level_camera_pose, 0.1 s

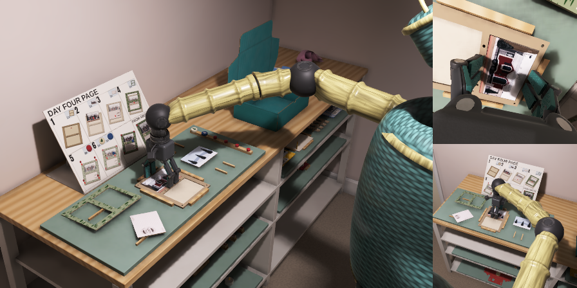R -159 1010 1449, 0 100 0, -83 0 56, 88. Camera 1044, 1 52 86, 100 -3 0
R460753612500600500417500556088

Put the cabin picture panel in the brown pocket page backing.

R460751612500600500417500556088
